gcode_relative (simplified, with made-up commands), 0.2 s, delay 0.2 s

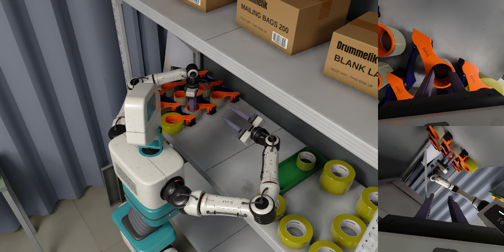R 452 -64 281, 0 100 0, -82 0 -57, 46. L 540 301 38, 0 0 -100, -78 -62 0, 44. Base. Camera -441 -936 1301, 46 60 -66, 78 -63 -3

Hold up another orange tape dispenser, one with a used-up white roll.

T2 G91 G1 X-4.0 Y-12.4 Z29.7 A-3.4 B-0.2 C-0.1 S58.1
